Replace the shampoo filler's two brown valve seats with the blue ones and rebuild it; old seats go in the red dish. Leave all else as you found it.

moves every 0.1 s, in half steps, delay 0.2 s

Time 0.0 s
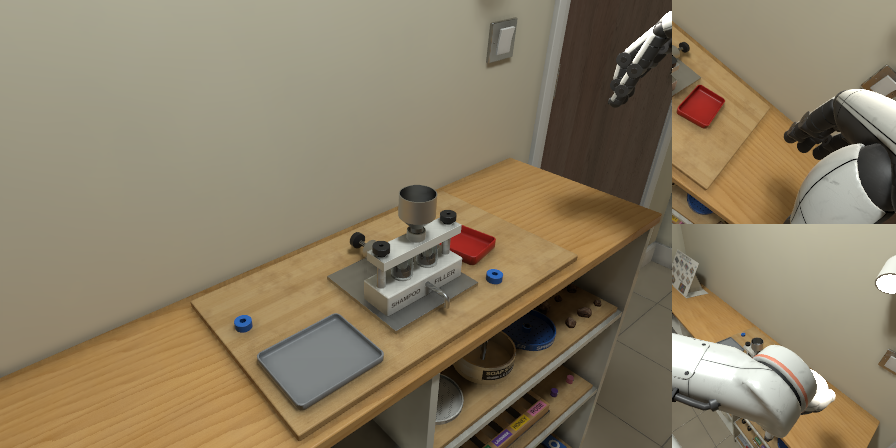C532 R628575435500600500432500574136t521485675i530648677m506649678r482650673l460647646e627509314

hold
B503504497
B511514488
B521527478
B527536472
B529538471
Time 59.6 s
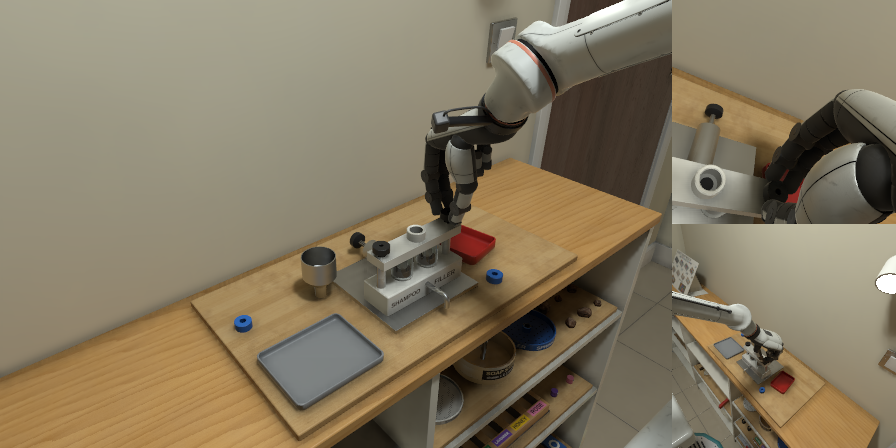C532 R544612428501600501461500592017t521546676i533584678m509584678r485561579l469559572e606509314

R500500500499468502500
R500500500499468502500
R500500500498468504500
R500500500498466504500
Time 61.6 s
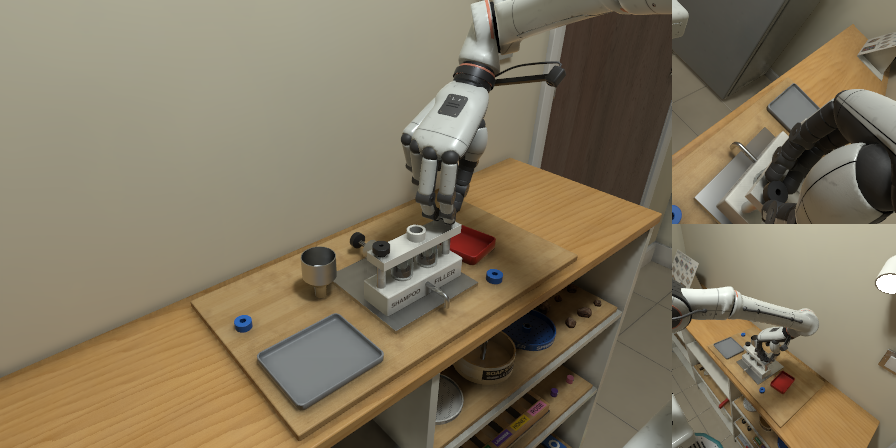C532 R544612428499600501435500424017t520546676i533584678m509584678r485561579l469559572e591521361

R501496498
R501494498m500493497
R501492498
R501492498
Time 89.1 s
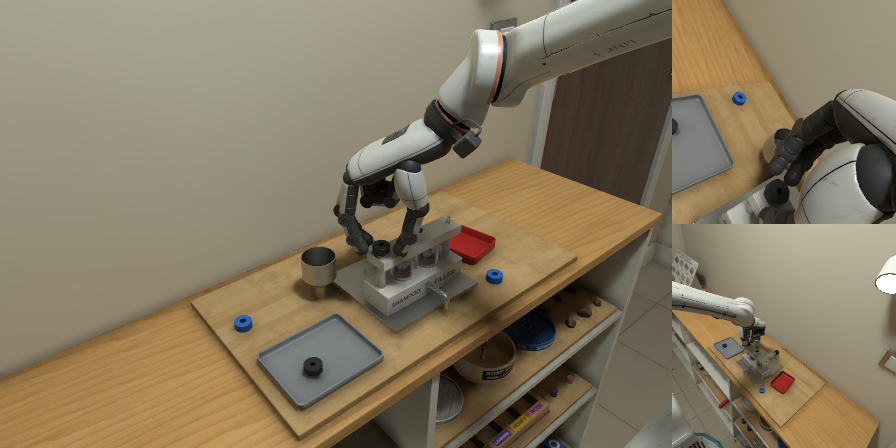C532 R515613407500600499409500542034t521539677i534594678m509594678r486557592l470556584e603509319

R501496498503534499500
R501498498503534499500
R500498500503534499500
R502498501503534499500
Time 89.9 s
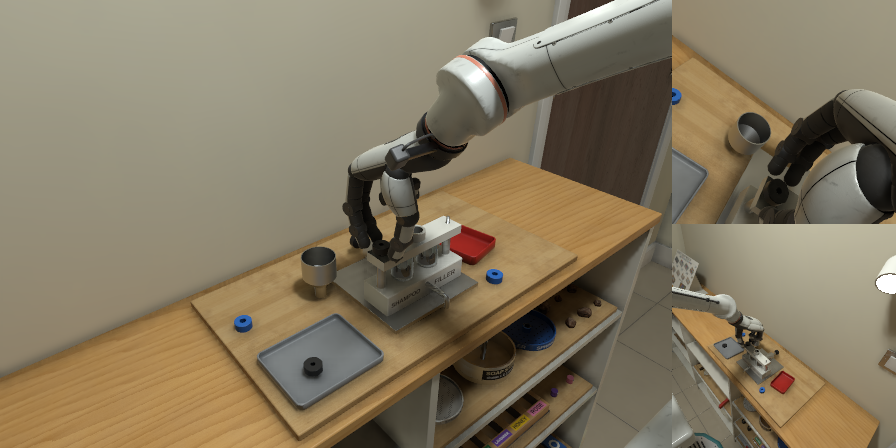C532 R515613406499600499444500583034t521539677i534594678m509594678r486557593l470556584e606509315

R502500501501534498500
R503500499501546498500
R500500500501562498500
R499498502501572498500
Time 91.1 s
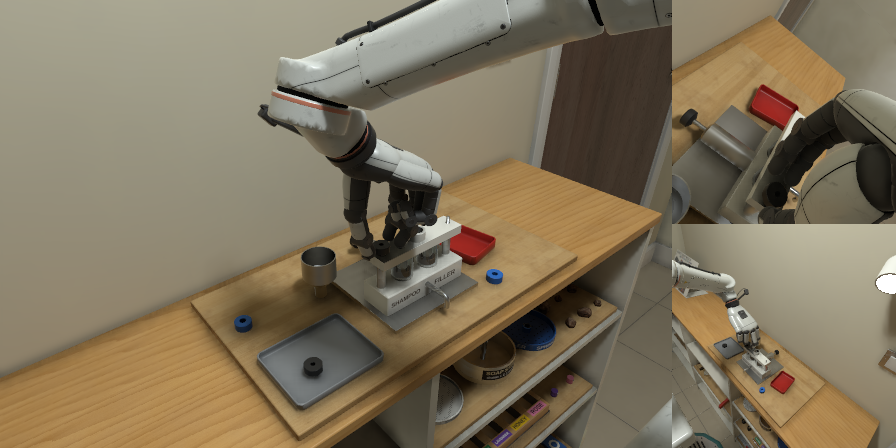C532 R515612407499600502587500550034t521539677i534594678m509594678r486557593l470556584e572517337

R501502498496604500500
R501502498497602501500
R503502499496602503500
R503500499496602503500
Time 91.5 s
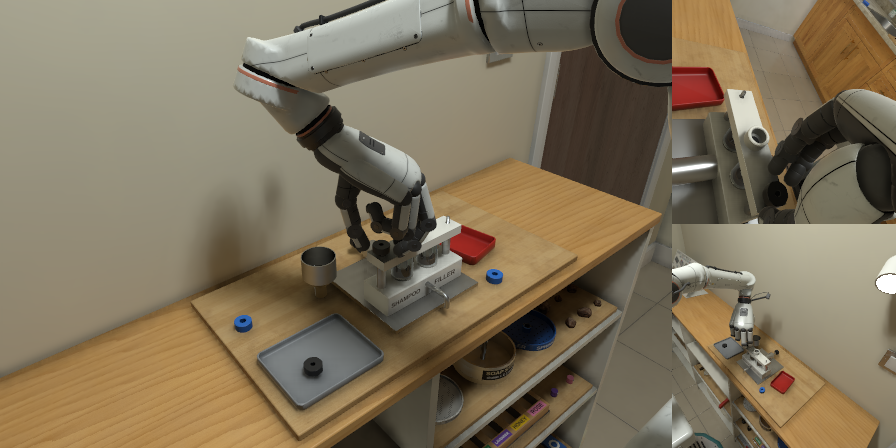C532 R515612407500600502596500472034t521539677i534594678m509594678r486557593l470556584e561526350

R503498499496598503500
R501498498497594505500
R501496498497572505500
R503496499497536505500
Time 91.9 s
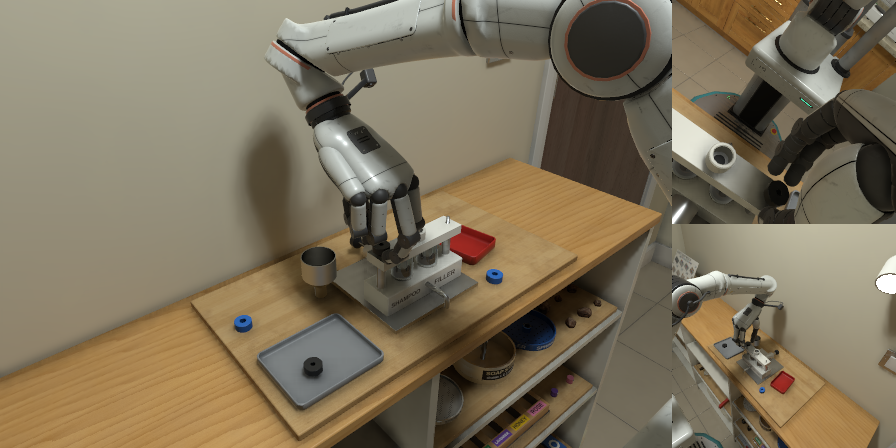C532 R515613407501600502542501409034t521539677i534594678m509594678r486557594l470556584e565529359

R501498498498510504500
R501498498
hold
Rt500505500i500494500m500495500
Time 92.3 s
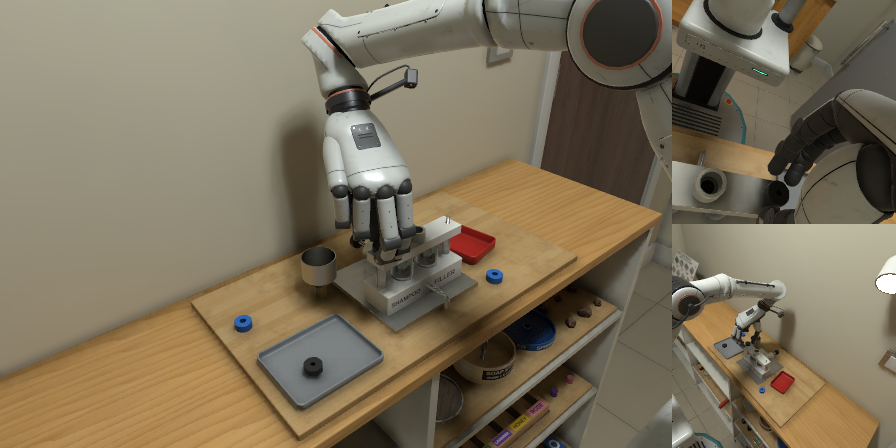C532 R515613407501600501527500404034t521539677i534594678m509594678r486557594l470556584e567528360

R501498498499498502500
Rt500505500i500494500
R503498499500496500500t500504500i500494500m500495500
R503498499t500499500i500494500
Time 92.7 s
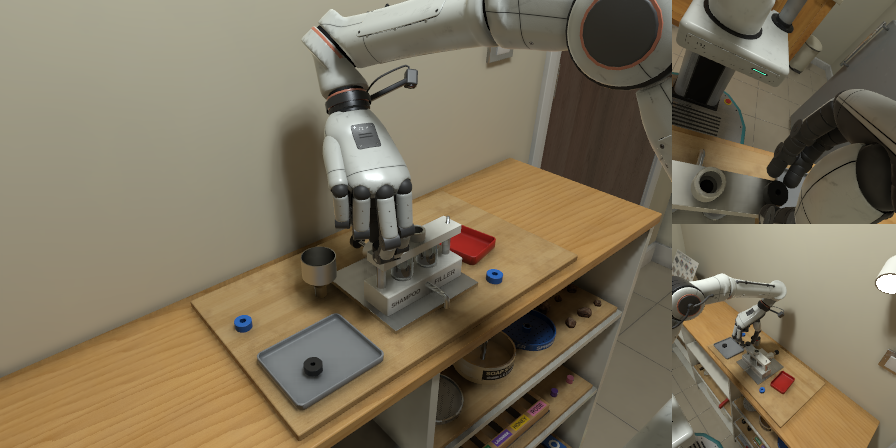C532 R515613407500600500528500404025t521543677i534589678m509590678r486557594l470556584e567528360

Ri500494500m500495500
R503498499500498500500t500501500i500498500m499500500
Rt500509498i499496498m500498499r500500499l500500499
R502500501502496501500t501516496i498493497m500495497r500500496l500500496
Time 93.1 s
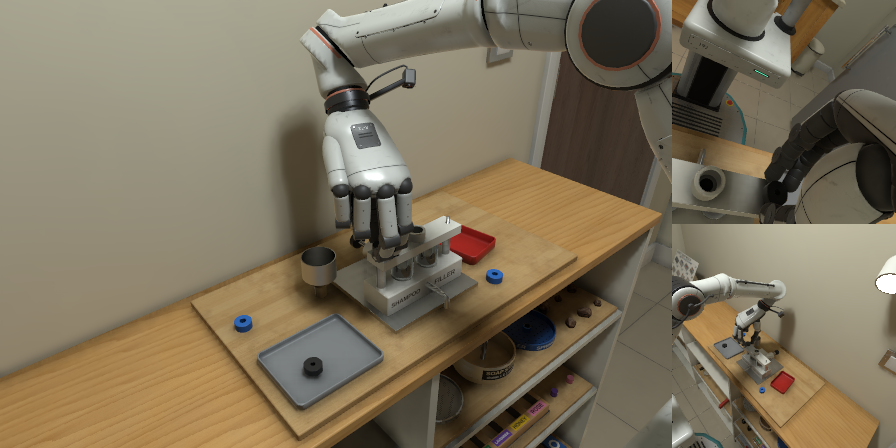C532 R515613406500600500529500404021t521542677i534584679m509585678r486557594l470556584e567529360

R501500498502492501500t502520494i498490496m500491496l501500496
R501498498500474500500t501518495r500500496l501501496
R501498498500442500500r499500496l501501496
R501498498500416500500t501518495r499500496
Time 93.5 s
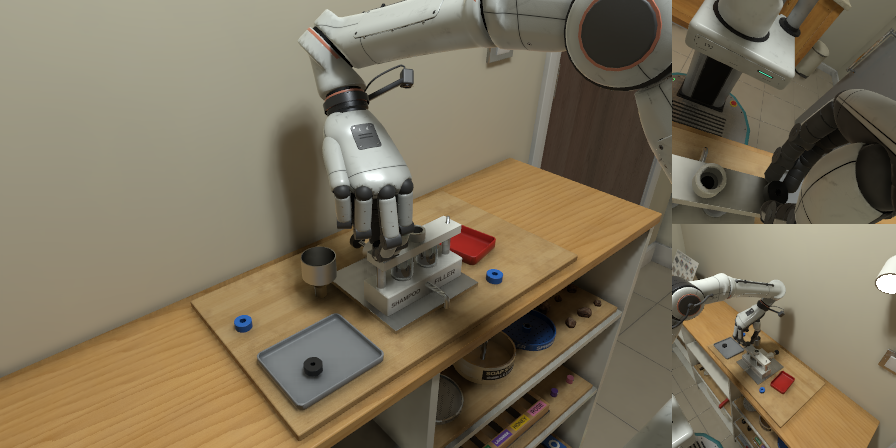C532 R515613407500600501539501408017t522545676i534583678m509585677r486557589l470556580e565529360

R501498498501404498500r500501496l500501497
R501498498501398498500r500501496l500501497
R501498498501394498500
R503498499503396499500r500501496l500501497
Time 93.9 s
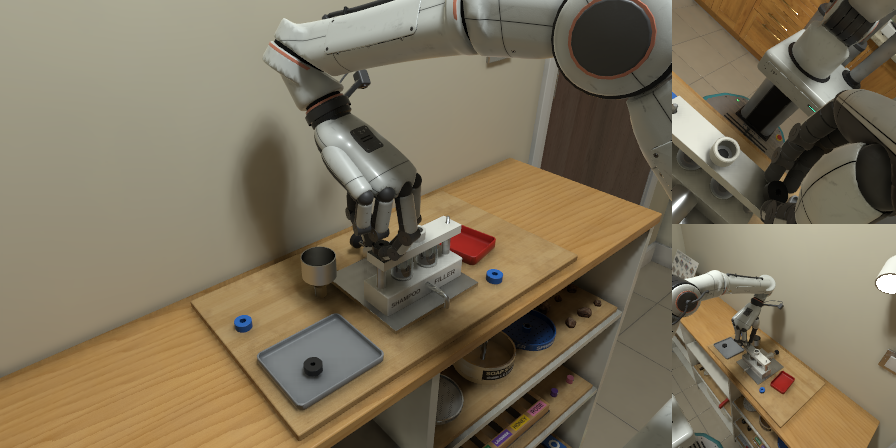C532 R515613407499600500584501446017t522546676i534583678m509585677r486558585l470557576e562527352

R504498497503396499500
R503498499503396499500
R503498499503396499500r499502499l500501499
R503498499503396499500
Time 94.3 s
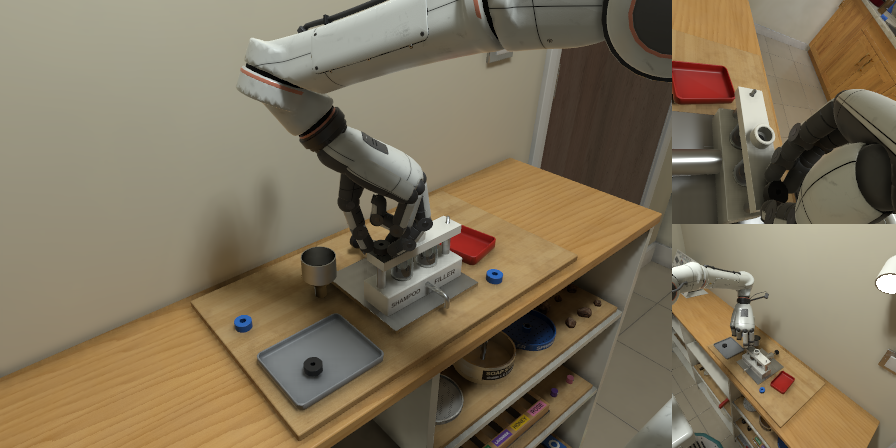C532 R515613407499600499595501532017t521546676i534583678m509585677r486558581l469559573e570518339

R503498499503398499500
R503498499502396501500r500502499
R503500499502400501500
R504500497503404504500
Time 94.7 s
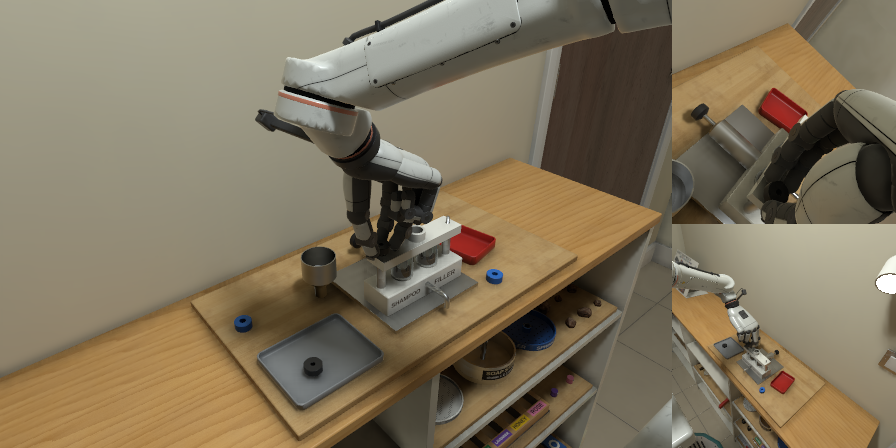C532 R514613407500600499544501590017t521546676i534583678m509585677r486560580l469560572e588510327

R504500497503416504500
R504500497501428503500
R504500497501436503500
R503500499501448503500
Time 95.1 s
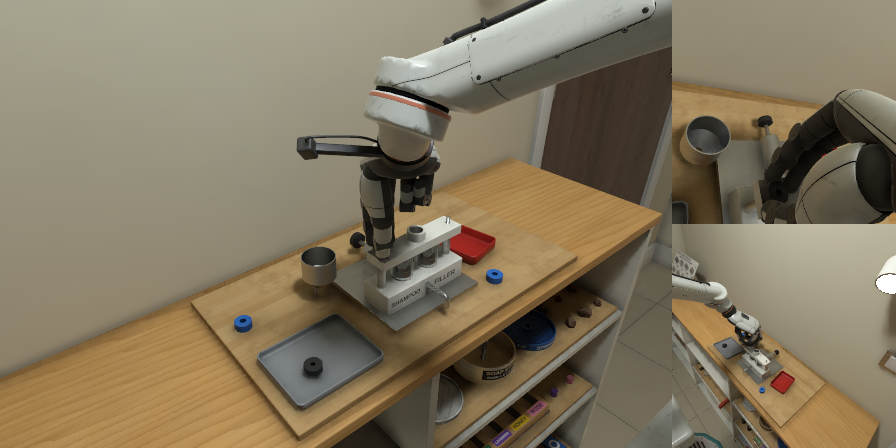C532 R515613406501600500481501598017t521546676i534583678m509585677r486561579l469560572e603509319

R503500499501460503500
R503500499501466503500
R503500499499466502500
R503500499499466502500
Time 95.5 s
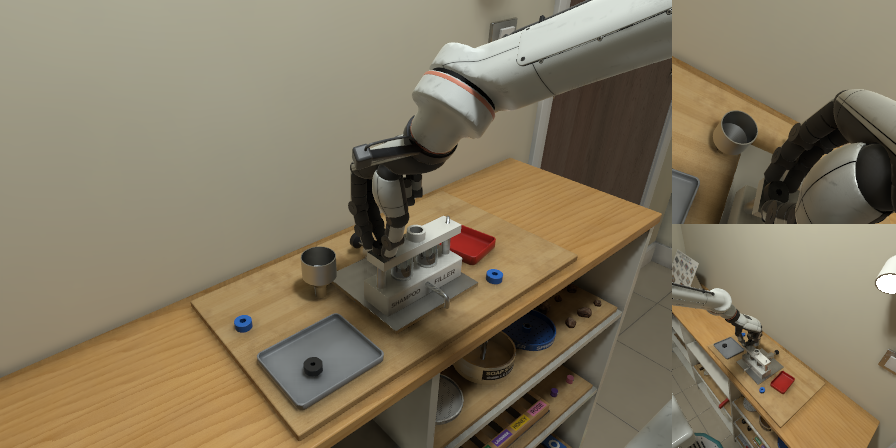C532 R515613407500600500449500586017t521546676i534583678m509585677r486561579l469560572e606509316

R503500499499466502500
R503500499500468500500
R503500499500466500500
R503500499499466502500
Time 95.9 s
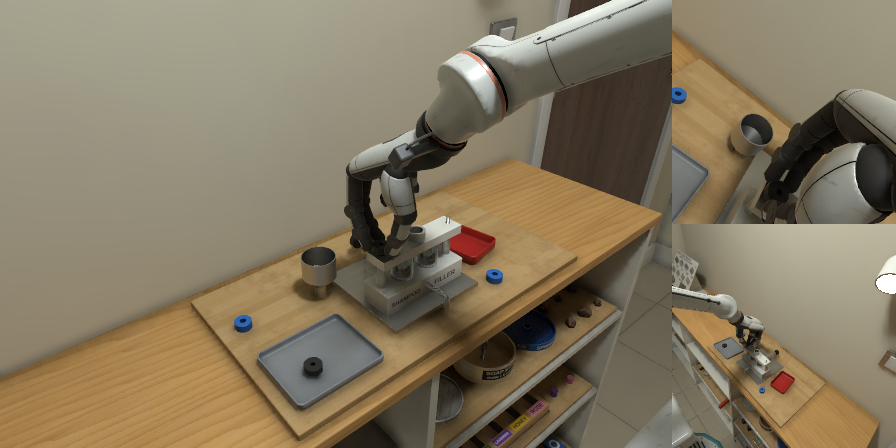C532 R515613407500600500429500570017t521546676i534583678m509585677r486561579l469560572e606509316

R503500499499466502500
R501500498499466502500
R501500498499464502500
R503500499500456500500
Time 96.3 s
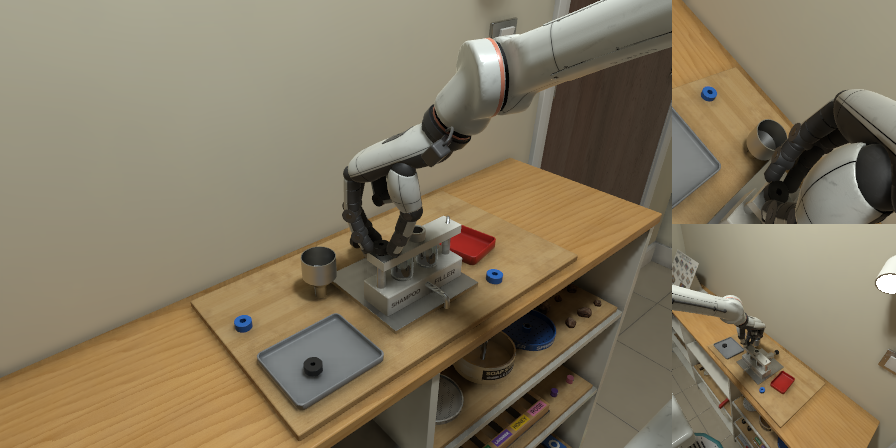C532 R515613407500600501413500549017t521546676i534583678m509585677r486561579l469560572e604508318

R501498498500448500500
R500500500499446502500t503518495
R502500501497440501500
R501498498498428499500
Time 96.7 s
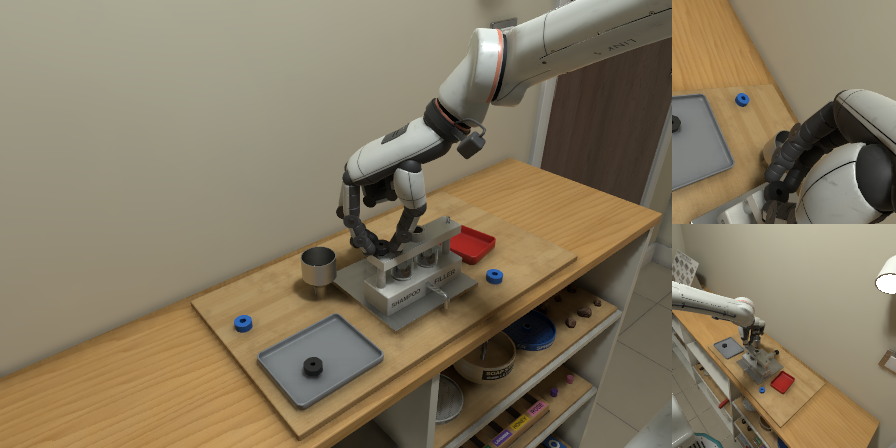C532 R515613407500600501401499514017t521546676i534583678m509585677r486561579l469560572e599509325

R501500498500416500500
R501500498498408499500
R500498500498402499500
R500500500499398497500
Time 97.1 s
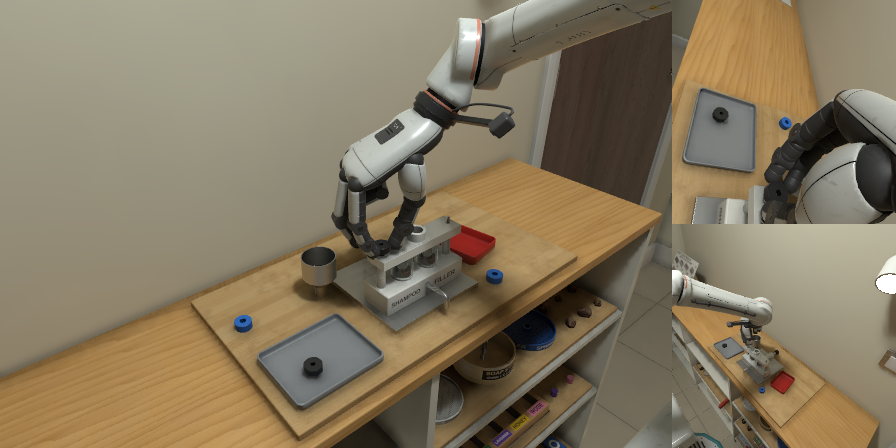C532 R515613407499600502407500462017t521546676i534583678m509585677r486561579l469560572e590513341

R501500498497400496500
R501500498497436496500
hold
R501498498
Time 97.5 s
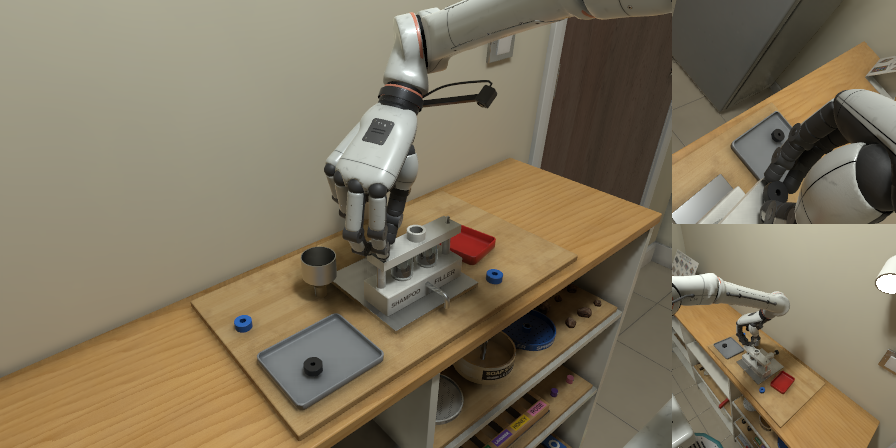C532 R515613407498600501458500409017t522545677i534583678m509584677r486561579l469560572e579520355

hold
Rt501515496i498493498m500495498
Rt500506498i499497499m500498499
Rt500499500i500501500m500501500
